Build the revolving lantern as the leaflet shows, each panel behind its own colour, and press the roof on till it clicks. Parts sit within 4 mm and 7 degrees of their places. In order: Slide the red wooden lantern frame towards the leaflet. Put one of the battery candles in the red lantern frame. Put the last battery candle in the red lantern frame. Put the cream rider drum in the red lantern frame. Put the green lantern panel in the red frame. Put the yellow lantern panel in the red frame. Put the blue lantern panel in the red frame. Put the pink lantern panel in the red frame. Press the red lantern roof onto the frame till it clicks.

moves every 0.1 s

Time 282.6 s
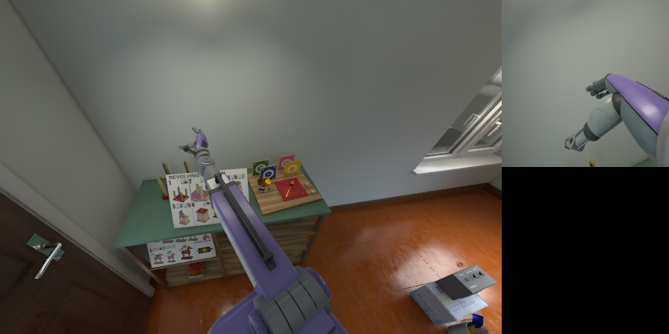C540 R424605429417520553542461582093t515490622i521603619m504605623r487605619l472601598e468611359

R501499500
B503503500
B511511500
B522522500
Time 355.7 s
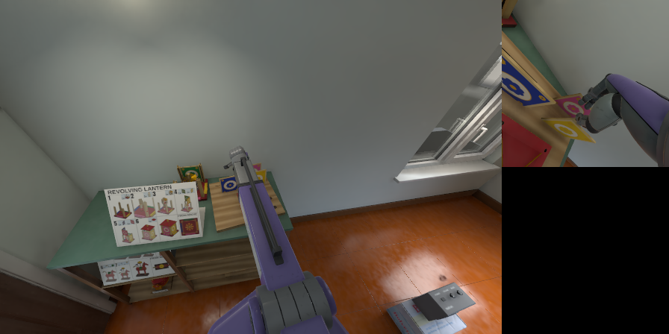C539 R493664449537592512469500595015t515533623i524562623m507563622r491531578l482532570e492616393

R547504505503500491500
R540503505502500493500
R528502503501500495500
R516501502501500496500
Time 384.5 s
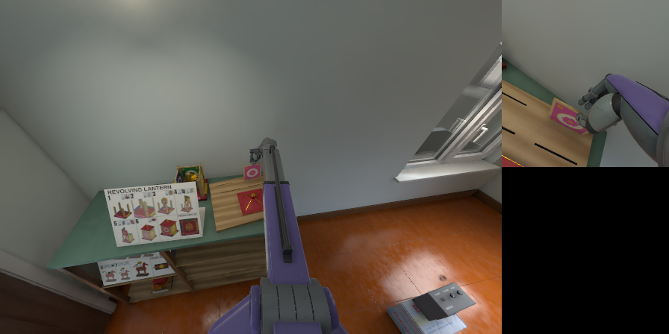C539 R503669468480598493470500595014t515533622i524562623m506563623r492532578l482532570e525619421

R500515499
R500513499
R501511499
R501506499
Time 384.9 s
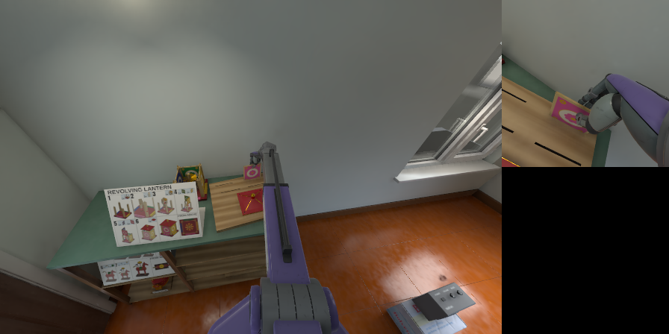C539 R503675468480598493470500595014t515533622i524562623m506563623r492532578l482532570e525625421

R500501499
hold
Rt500503500i500496499m500497500
Rt500504500i500495499m500495500
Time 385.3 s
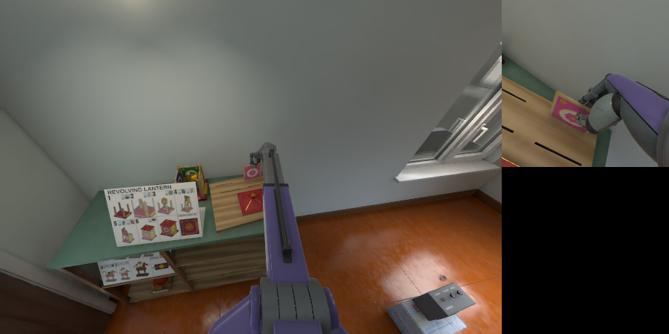C539 R503675468480598493470500595011t515534622i524560622m506561623r492532578l482532570e525625420

hold
Rt500504500i500499500m500495500
Ri500497499m500495500
Rt499503500i500495498m500495500
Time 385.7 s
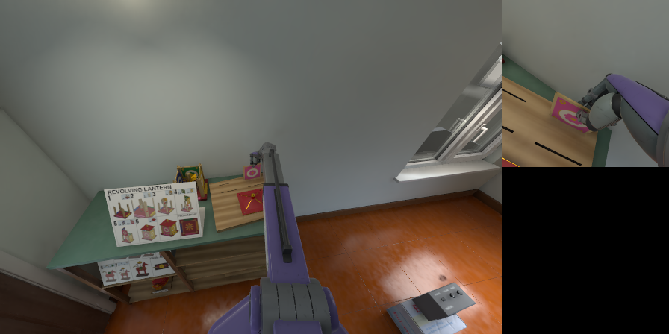C539 R503675468480598493470500595003t516538622i524556621m506555623r492532578l482532570e525625420

Rt499504500i500495499m500497500
Rt500504499i499500500m500499499
Rt501505498r500499496l501500497
Rt501507497i499498499m500496498l501499496
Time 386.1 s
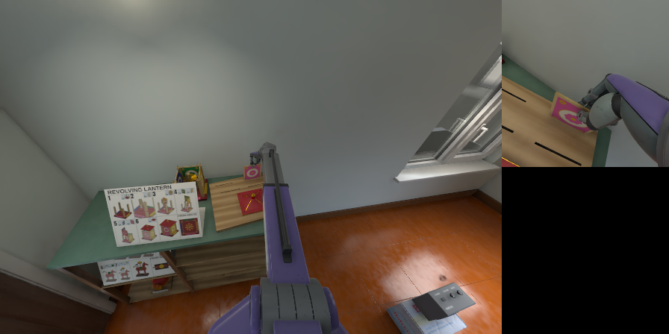C539 R503675468480598493470500595001t515539622i524556621m506556623r492531576l482532569e525625420

R500494500t501506498i499496499r500499496
R500484499r500499496l501499497
R501477499
R501475499r500499496l501500498
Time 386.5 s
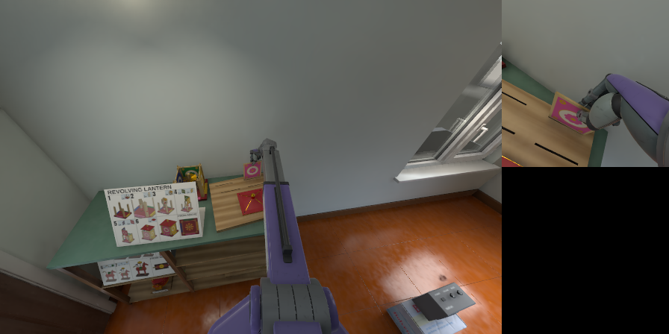C539 R503668468480598494470500595001t515539622i524554621m507554623r492530573l483531565e525621420

R500480499
R500490499
hold
hold
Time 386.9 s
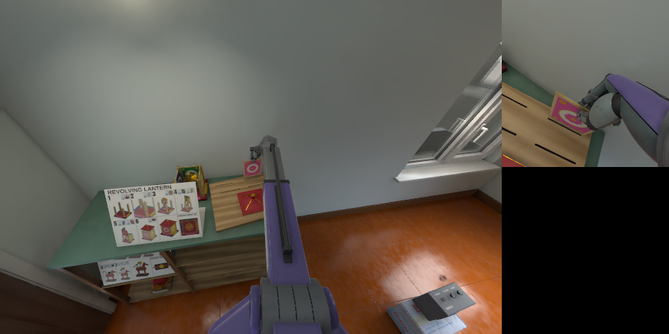C539 R503664468480598493470500595001t515539622i523554621m507554623r492530571l483531563e525616420

hold
R488493494
R475485489
R465479484500501500500
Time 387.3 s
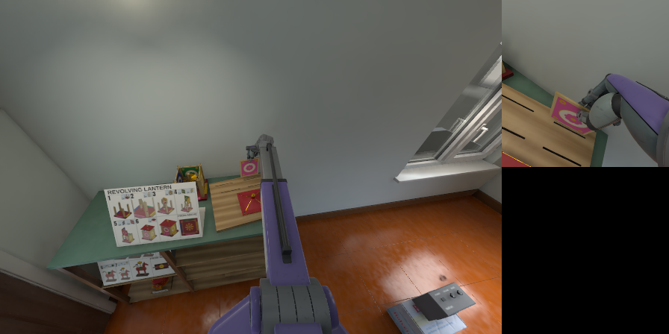C539 R496660465480598494470500595001t515539622i523554621m506554623r492530571l483531563e521614418

R458475481500502500500
R455473479
R455473479500501500500i500498500r500500498l501500500
R455473480499501500500
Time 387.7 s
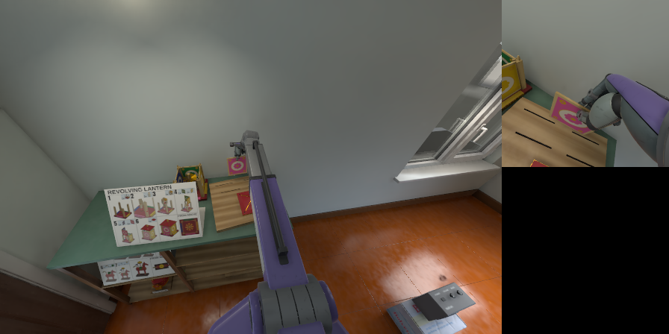C539 R477649456480598494472500596001t515539622i524554621m507554623r492530571l483531563e504605409

R455474480499501501500
R454473479500502501500
R454473479
R455473479499501500500
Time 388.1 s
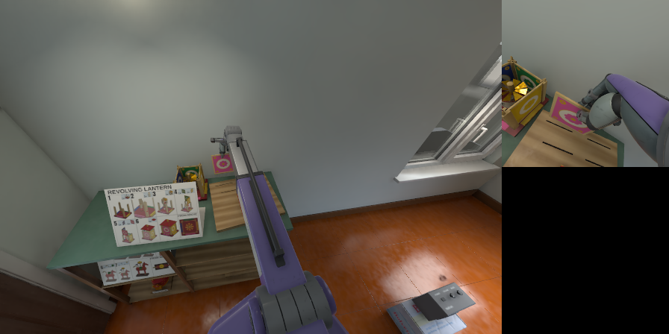C539 R457638447480598494475501597001t516539622i524554621m507554623r492530570l483531563e487595401

R456474480499501500500
R456474480500501501500
R455473480500501501500
R455474480499502500500
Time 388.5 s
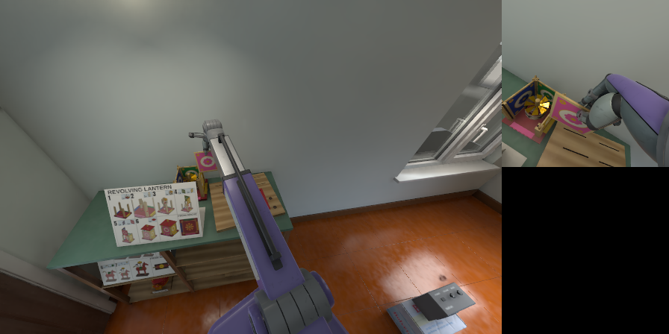C539 R437627438480598494477501597001t516539622i524554621m507554623r492530570l483531563e471586394

R455474479
R454477479500501501500
R454483479500501501500
R456497480
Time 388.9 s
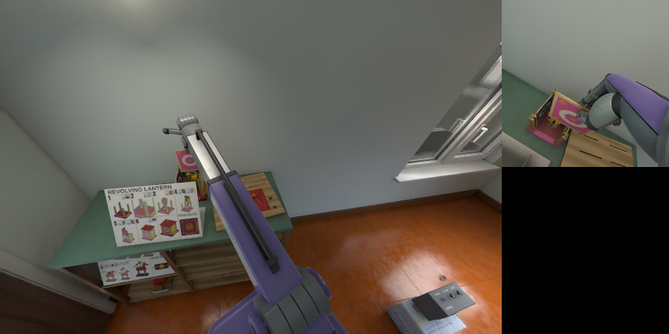C539 R417619428480598494479501598001t516539622i524554621m507554623r492530570l483531563e453577386

R463511483500501500500
R477519489
R491519495
R499512498
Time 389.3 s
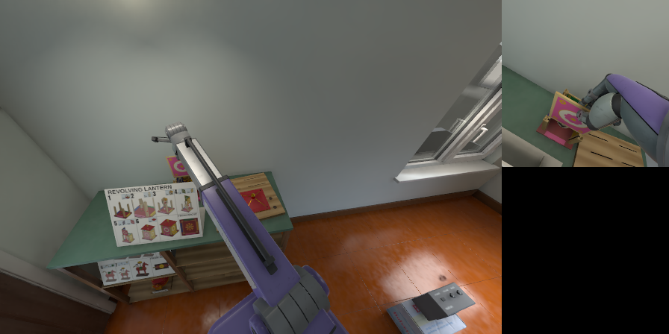C539 R409626425480598494480502598001t516539622i524554621m507554623r492530570l483531563e443583382

R501506499
hold
R501500500
hold
hold
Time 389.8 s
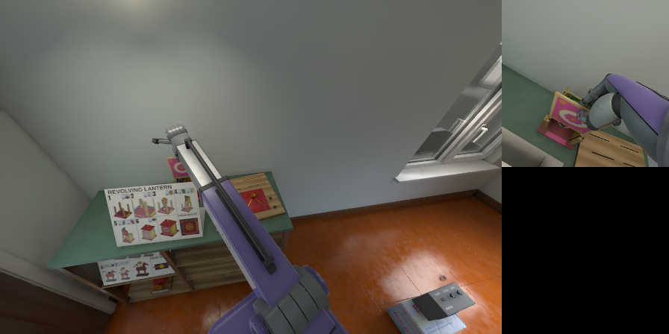C539 R408628424480598494480502598001t516539622i524554621m507554623r492530570l483531563e443585382

R502499499500501500500
hold
hold
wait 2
R502498500
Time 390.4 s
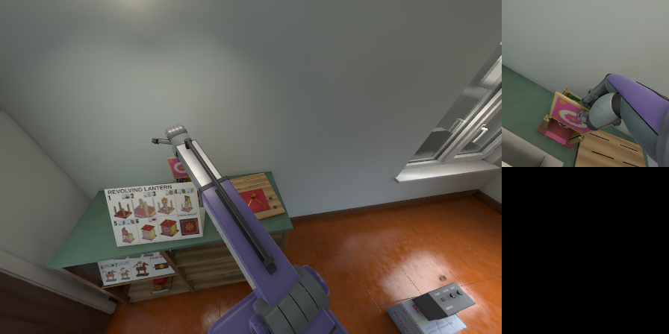C539 R408628424480598494480502598001t516539622i524554621m507554623r492530570l483531563e443585381

hold
R502499500
hold
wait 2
R502503499499500501500
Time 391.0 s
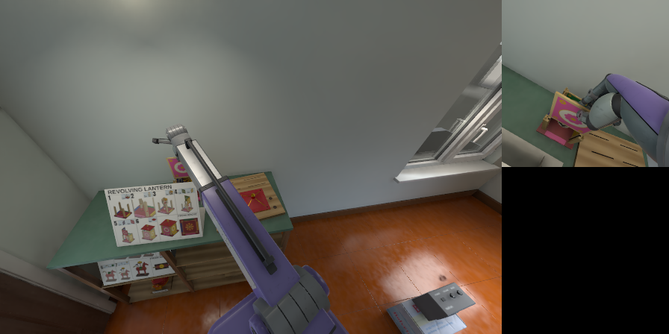C539 R409628425480598494481502598001t516539622i524554621m507554623r492530570l483531563e443585382

R502508499
R502510499
R501511499
R501511500
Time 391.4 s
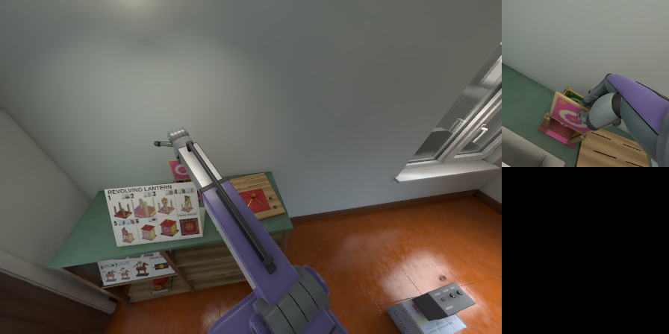C539 R409632424479598493480502598001t516539622i524554621m507554623r492530570l483531563e443588382

R501510500
R502505500
hold
hold
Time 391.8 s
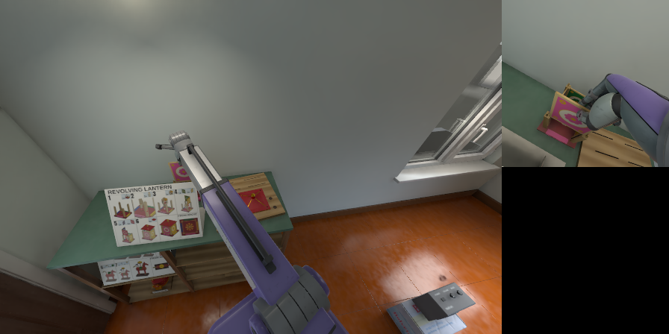C539 R409635424479598493480502598001t516539622i524554621m507554623r492530570l483531563e444591382

hold
R501510499500499500500
R501523499
R501533500
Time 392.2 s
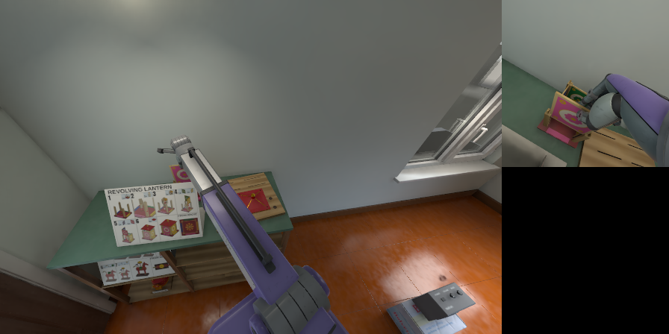C539 R409642424479598493480502598001t516539622i524554621m507554623r492530570l483531563e444595382

R501538500
R501543499
R501544499
R501540499
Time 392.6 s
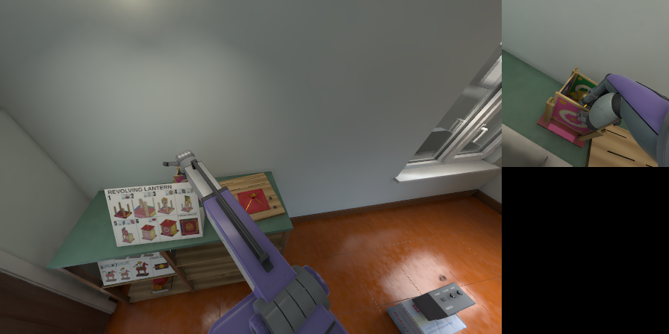C539 R409661424479598493480503598001t516539622i524554621m507554623r492530570l483531563e444611381

R501533500
R501523500
R501515499
R501507499
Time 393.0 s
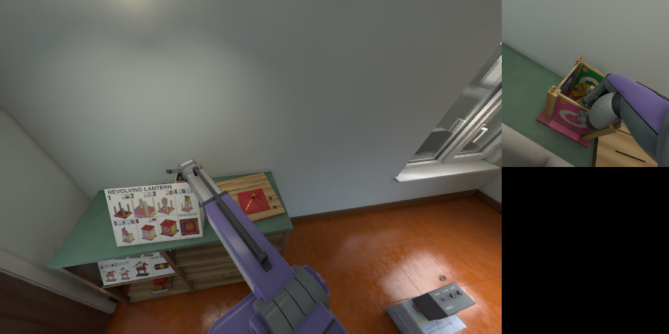C539 R409670424479598493480502598001t516539622i524554621m507554623r492530570l483531563e444620381

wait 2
Rt500505498i500499499m500498499
Rt500502500i500499500m500499500r500500499
Rt500499500i500501500m500501500r500500501l500500501
Rr499500500l499500500
Rt500499500m500501500r500500499l501500500
Rt500499500i500501501m500501500r500500499l501500500
Rt500497500i500503501m500503500l501500500
Rt500495500i500507502m500506500r500500502l500500502
Rm500506500r499501503l500501504
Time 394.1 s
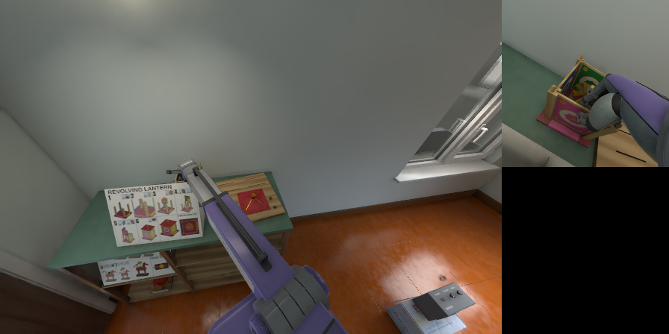C539 R409671424479598493480502598009t515535622i524558622m507558623r492530571l483530563e444621381

Rt500498500r499500504l500501504
Rr499501503l500502504
Rr500501503l500501502
Rr500501503l500501502
Rl500501503
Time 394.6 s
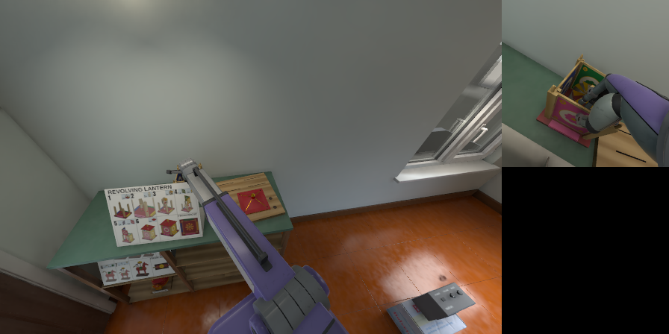C539 R409671424479598493480502598015t515533622i524562623m507562623r491531578l482532568e444621381

hold
hold
R502489500l500500501
R502478499500499499500t500499500i500501500m500501500
R506466499501495497500t500496500i500504500m500505500
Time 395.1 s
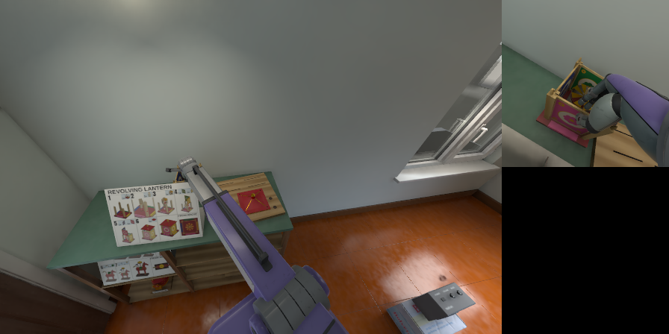C539 R409666424480598493479502598015t515533622i524563623m507562623r491531578l482532570e444617381

R512462498501490495500t500492500i500508500m500508500
R523467498502486494500t500491500i500509500m500509500
R532477497502484494500
R537489496503483494500
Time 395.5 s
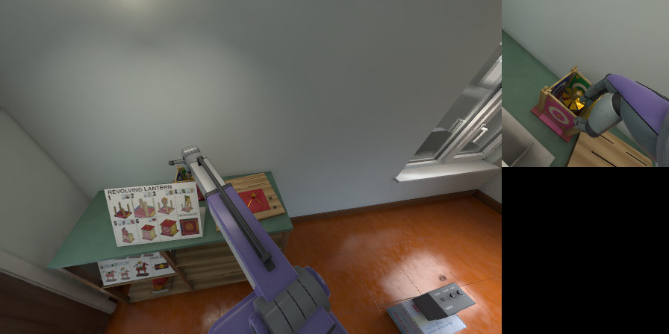C539 R418653424489599493461502592033t515524622i524571623m507572623r491531578l482532570e452605382

R538499495503483493500
R539505495504483493500
R538508496504484494500
R539511495504484494500
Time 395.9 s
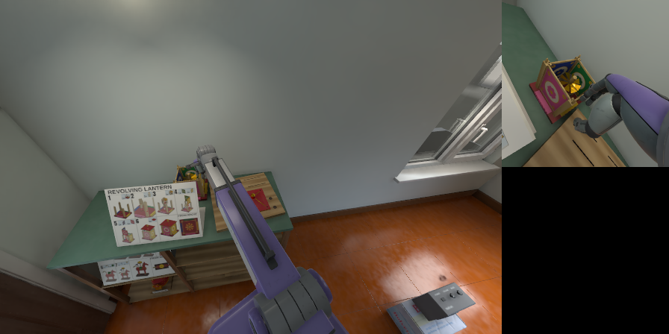C539 R434655422500600498439501579035t515523622i524572623m507573623r491531578l482532570e467606381

R538512495505483494500
R538513495506483494500
R537513495506484495500
R538513495505483495500
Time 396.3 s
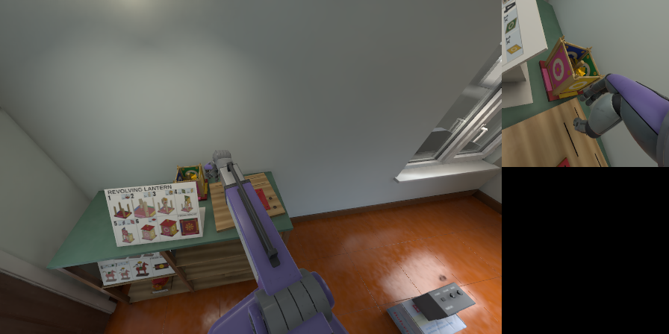C539 R451660421507599508422501562035t515523622i524572623m507573623r491531578l482532570e481611379

R539513495506483495500
R538513495506484496500
R538513494506484496500
R539513494507483497500
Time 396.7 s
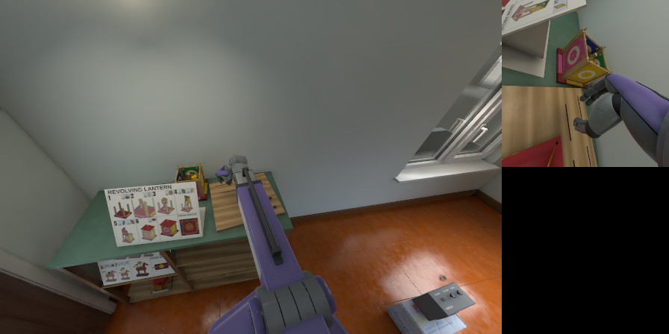C539 R467666419510598520409501541035t515523622i524572623m507573623r491531578l482532570e496617377

R539513495507483497500
R539514495507483497500
R539514495507483498500
R538513495507484499500
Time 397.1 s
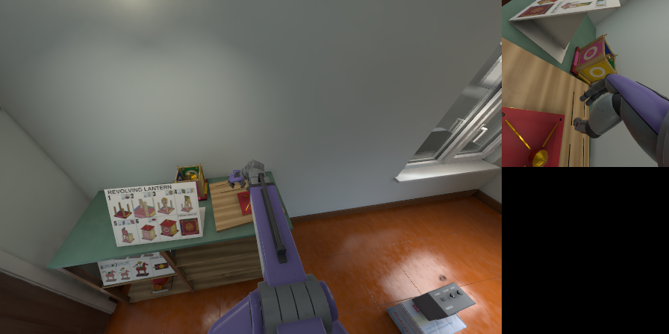C539 R484672418506594533401500516035t515523622i524572623m507573623r491531578l482532570e512623376

R538513495507484499500
R537513495507484499500
R535512495507485499500
R526509497505489500500
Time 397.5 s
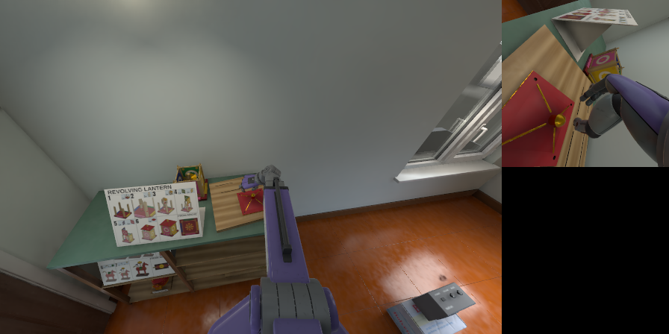C539 R499678416497590543400500492035t515523622i524572623m507573623r491531578l482532570e528628375

R518506498503493500500
R510503499501496500500
R505501499500498499500
R502500500500499499500
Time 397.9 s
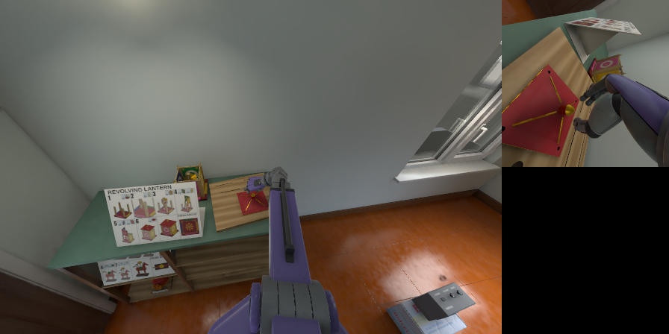C539 R504680416493589546401500485035t515523622i524572623m507573623r491531578l482532570e533630376

hold
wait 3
R500500499
R499500499
hold
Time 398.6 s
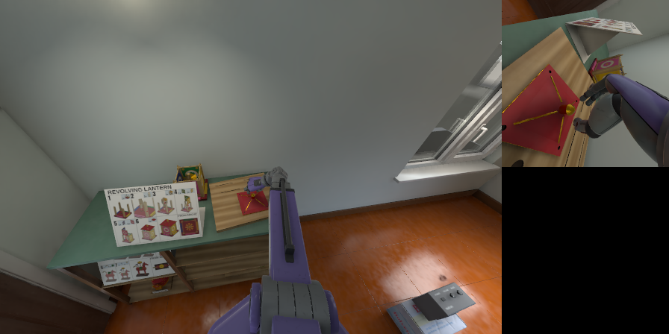C539 R504680416494589546401501485035t515523622i524572623m507573623r491531578l482532570e533630376

R499500500
hold
hold
R501508500
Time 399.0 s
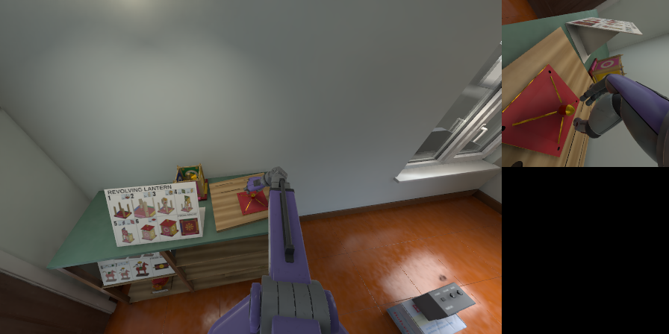C539 R504680416494589546401501485035t515523622i524572623m507573623r491531578l482532570e533630376

R501516500500500501500
R501519499
R501517499
R501515500
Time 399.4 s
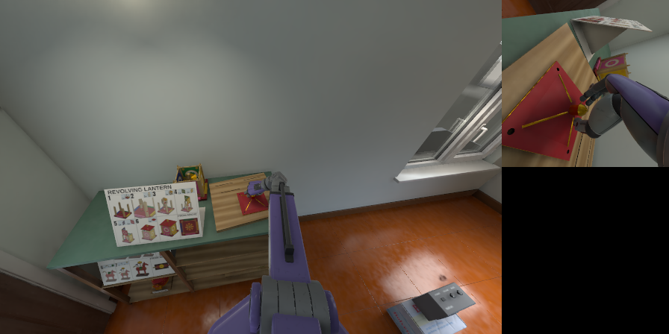C539 R504688416493589546401500485035t515523622i524572623m507573623r491531578l482532570e533637376

R500512500
R500507499
hold
hold
Rt500504500i500498500m500497500
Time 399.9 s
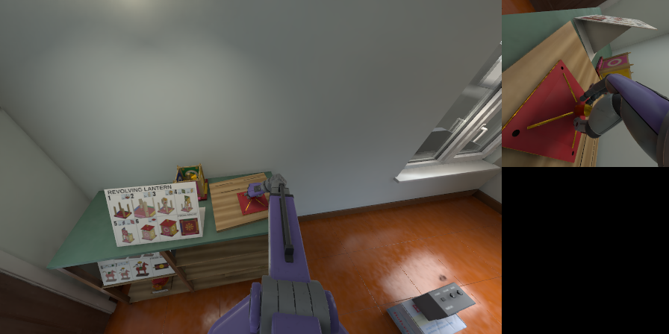C539 R504691416493589546401500485035t515523622i524572623m507573623r491531578l482532570e533640376

Rt500507500i500495500m500494500
Ri500495500
Rt500506500i500494500m500494500
Rt500505500i500494500m500494500
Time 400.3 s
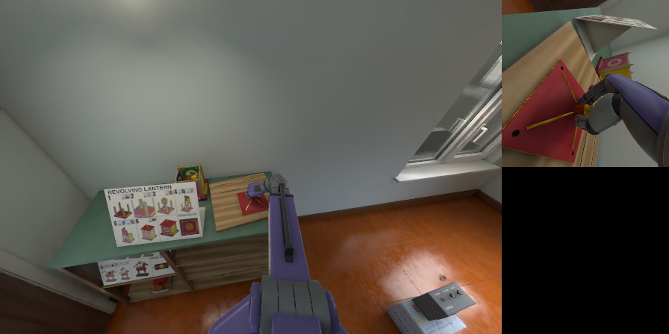C539 R504691416493589546401500485021t515530622i524566623m507566623r491531578l482532570e533640376

Rt500505500i500494500m500494500
Rt500500499i500494499m500499499
Ri500495499
Rt500507498i499498500m499494498r500500499
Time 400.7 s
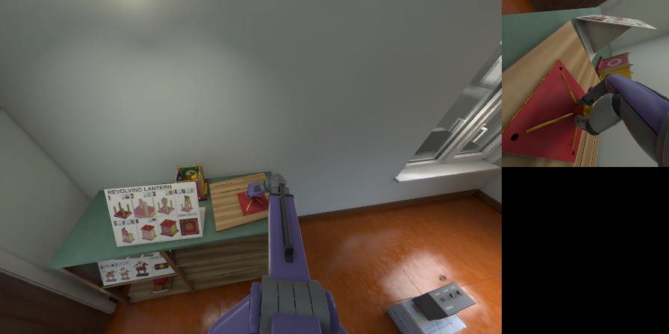C539 R504691416493589546401500485020t515528622i525561623m507565623r491531578l482532570e533640376

Rt501514496i499498500m499492498r500499496l501499497
R500498500l502499496
R500491500i499496499r500499496
R500483500m500492497r500499496l502500496
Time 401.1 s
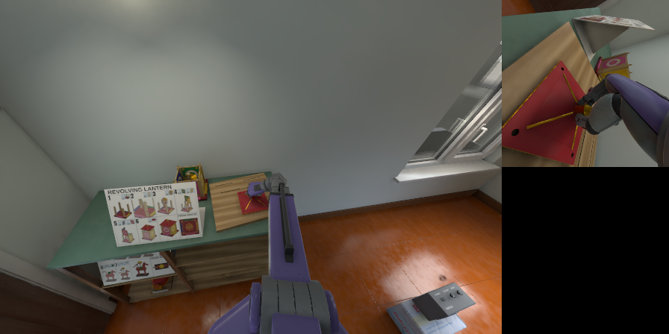C539 R504688416493589546401500485017t515531622i524562623m506564624r492530575l483531566e533638376

R500480499r500499496l501499496
R500481499r500499496
R500488500r500499496l501499496
Rr500499496l501500496
